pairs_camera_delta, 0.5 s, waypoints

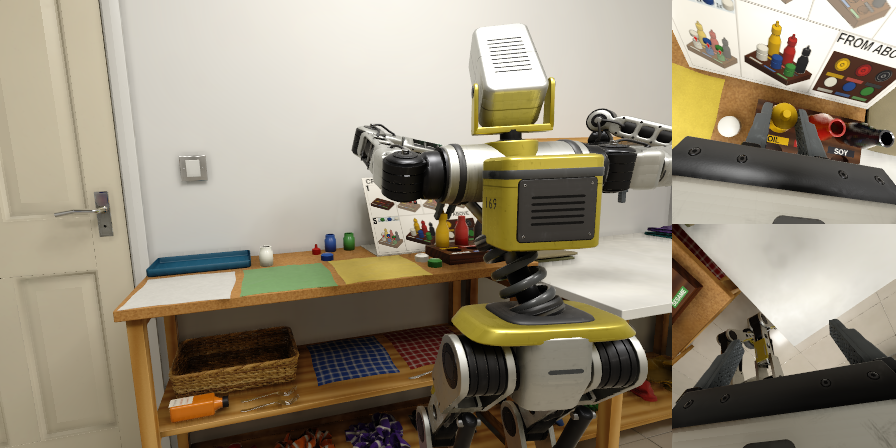R 720 -70 1019, 4 99 15, 98 0 -22, 110. L 352 -29 1216, -11 74 67, 97 -8 25, 30. Base. Camera 301, -4 -99 -15

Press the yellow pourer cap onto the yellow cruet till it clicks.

R: position x=+0 y=+0 z=+0 | L: position x=+0 y=+7 z=+1 rotation rx=+1.7 ry=-0.1 rz=+0.5 grip=-30 | base forward=+0 left=+0 turn_left=+0.0
